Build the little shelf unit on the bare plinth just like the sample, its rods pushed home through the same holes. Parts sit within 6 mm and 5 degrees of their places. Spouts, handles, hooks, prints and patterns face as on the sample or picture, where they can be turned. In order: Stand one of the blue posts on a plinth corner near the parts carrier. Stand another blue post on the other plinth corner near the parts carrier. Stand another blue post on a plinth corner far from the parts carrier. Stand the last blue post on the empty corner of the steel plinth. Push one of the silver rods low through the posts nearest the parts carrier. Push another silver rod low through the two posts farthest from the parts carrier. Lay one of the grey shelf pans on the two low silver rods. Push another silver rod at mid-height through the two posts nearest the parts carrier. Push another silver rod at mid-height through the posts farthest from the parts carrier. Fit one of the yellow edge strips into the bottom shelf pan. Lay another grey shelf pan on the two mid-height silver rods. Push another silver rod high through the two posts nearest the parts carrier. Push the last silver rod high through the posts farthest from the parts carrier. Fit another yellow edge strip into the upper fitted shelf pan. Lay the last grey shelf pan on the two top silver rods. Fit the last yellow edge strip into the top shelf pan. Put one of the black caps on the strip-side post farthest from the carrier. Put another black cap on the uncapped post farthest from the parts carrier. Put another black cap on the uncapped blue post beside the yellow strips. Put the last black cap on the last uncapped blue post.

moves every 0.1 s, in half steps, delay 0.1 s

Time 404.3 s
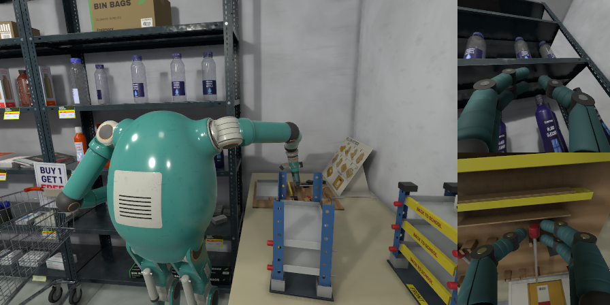C512 R596624598519598506513492599019t500481646i512518647m488517646e566538527 L400553579539417540591527468012t500515645i512486647m488486646e334596495

Rt500505500i500494500m500496500
hold
Rt500505500m500496500
Ri500494500m500495500
Rt500500499i500499499
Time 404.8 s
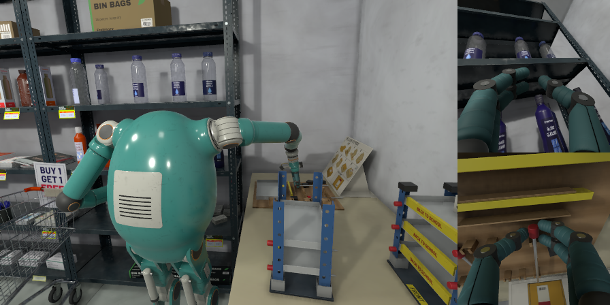C512 R596624598519598506513492599011t500485646i512514647m488513646e566538527 L400553579539417541591527468012t500515645i512486647m488486646e334596495

Rm500495500
Rm500495500
Rm500495500
Rm500494500
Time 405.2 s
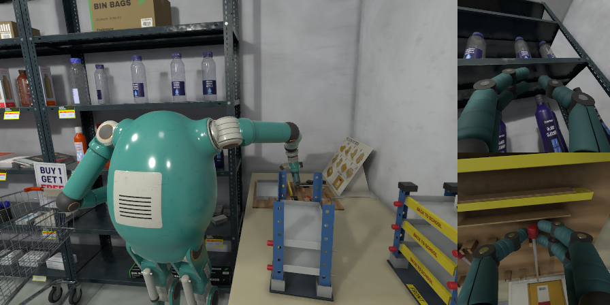C512 R596624598519598506513492599010t500484645i512513647m488510647e566538527 L400553579539417541591527468012t500515645i512486647m488486646e334596495

Rt500503499i500497499m500497498
Rt500510496i500493497m500493496
Rt500516493i500488495m500489494
Rt500514494i500490496
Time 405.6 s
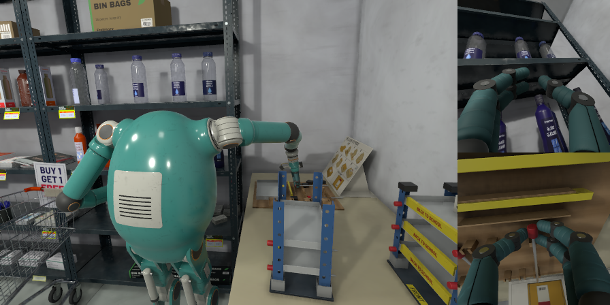C512 R596624598519598506513492599007t500485645i512512646m488508646e566538527 L400553579539417541591527468012t500515645i512486647m488486646e334596495

Rt500511496i500492497m500492496
Rt500510496
hold
Rm500492497
